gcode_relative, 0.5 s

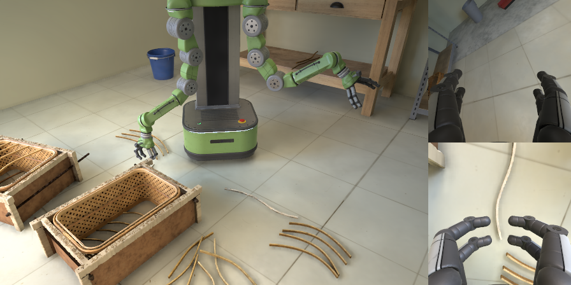R 242 -451 83, 9 -13 -99, -53 -85 6, 26, tips 19 -21 130, 18 21 130, -18 21 130, -18 -22 131. L 381 719 479, 39 66 -64, 47 -74 -48, 126, tips 18 74 147, 18 -74 147, -18 -74 147, -18 74 147. Camera 1859 -123 1130, -86 4 -51, 6 100 -3

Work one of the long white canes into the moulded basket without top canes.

T1 G91 G1 X-4.2 Y2.5 Z-5.9 A0.7 B0.1 C-1.3 S26.6
T2 G91 G1 X-0.1 Y-0.2 Z0.3
